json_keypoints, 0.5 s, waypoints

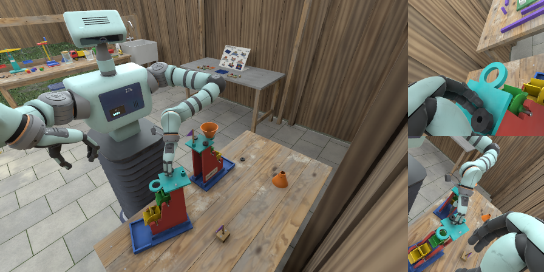R 437 -282 561, -9 -2 -100, 9 100 -3, 34, tips 13 16 104, 20 63 105, 6 62 105. L 400 -23 305, -1 -1 -100, -71 70 0, 40, tips 13 -13 104, 20 -66 105, 5 -65 105. Base. Camera 886 -314 867, -57 58 -59, 73 69 -3
{"right": {"points": [448.0, -279.0, 680.3, 434.6, -308.7, 561.7, 439.3, -255.3, 559.9], "thumb": [13.3, 16.1, 104.4], "index": [19.7, 62.7, 105.2], "middle": [5.7, 62.0, 105.3]}, "left": {"points": [401.8, -21.7, 425.3, 378.8, -2.4, 305.4, 421.4, -44.3, 305.3], "thumb": [12.8, -13.1, 104.5], "index": [20.4, -65.8, 105.0], "middle": [5.2, -65.3, 105.0]}, "base": [0.0, 0.0, 0.000]}

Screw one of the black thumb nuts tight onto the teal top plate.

{"right": {"points": [447.8, -279.7, 680.2, 434.4, -309.5, 561.7, 439.2, -256.0, 559.9], "thumb": [13.2, 16.2, 104.4], "middle": [5.7, 62.1, 105.3]}, "left": {"points": [401.4, -22.7, 426.1, 379.8, -26.9, 306.2, 422.5, -22.8, 306.0], "thumb": [12.9, -21.6, 104.5], "index": [20.4, -57.2, 105.0], "middle": [5.1, -55.3, 105.0]}}
